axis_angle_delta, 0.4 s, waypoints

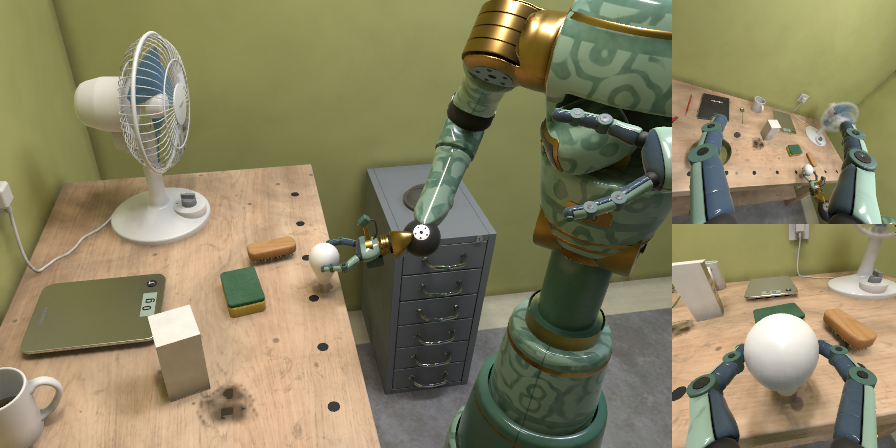R 149 -386 79, 62 -76 -21, -78 -63 0, 49, tips 0 -32 97, 0 28 97. L 340 13 486, 44 -89 -13, -78 -45 43, 83, tips 0 49 96, 0 -49 97. Camera 788 104 717, -66 -48 -57, -59 81 0

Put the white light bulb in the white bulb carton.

right position: 0.8 0.9 5.5; rotation: -0.24 -0.14 0.96 2.5; gripper: 3.4; thumb: 0.0 1.4 -0.1; index: 0.0 -1.9 -0.4
left position: 0.1 -1.4 -1.9; rotation: 0.97 0.17 -0.18 6.4; gripper: 6.6; thumb: 0.0 -0.9 0.0; index: 0.0 0.9 0.0
